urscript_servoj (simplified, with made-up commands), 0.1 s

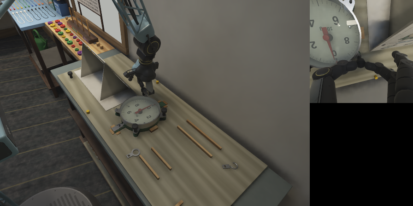R joints 9 46 12 107 3 26 -83, 710 50 92, 4 17 -98, 18 97 18, 18, tips 0 -23 159, 30 95 176, 0 19 160, -30 95 177. Torso joints 633. Camera 268 -574 722, 46 56 -69, 78 -63 1
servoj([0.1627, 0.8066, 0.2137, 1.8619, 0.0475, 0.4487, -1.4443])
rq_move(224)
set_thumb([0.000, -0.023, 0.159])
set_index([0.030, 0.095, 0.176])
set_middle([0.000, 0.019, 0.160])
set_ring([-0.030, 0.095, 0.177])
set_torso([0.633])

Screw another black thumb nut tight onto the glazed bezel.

servoj([0.1630, 0.8116, 0.2134, 1.8572, 0.0465, 0.4502, -1.4450])
rq_move(249)
set_thumb([0.000, -0.010, 0.152])
set_middle([0.000, -0.001, 0.149])
set_ring([-0.030, 0.094, 0.177])
